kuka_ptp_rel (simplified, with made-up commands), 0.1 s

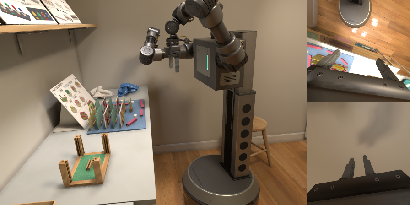R joints 87 -8 50 128 70 -13 -115, 363 -652 365, 6 -89 -45, 100 3 9, 26. L joints 141 26 -99 129 -69 44 -162, 357 150 339, 0 0 -100, 0 100 0, 110. Torso joints 664. Base. Camera 652 1288 576, -14 -93 -34, -98 17 -8

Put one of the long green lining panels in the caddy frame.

R: PTP_REL {A1 3.99, A2 1.16, A3 5.12, A4 0.07, A5 -0.68, A6 2.01, A7 2.55}
L: PTP_REL {A1 0.00, A2 -0.04, A3 -0.02, A4 -0.08, A5 -0.02, A6 0.02, A7 -0.05}
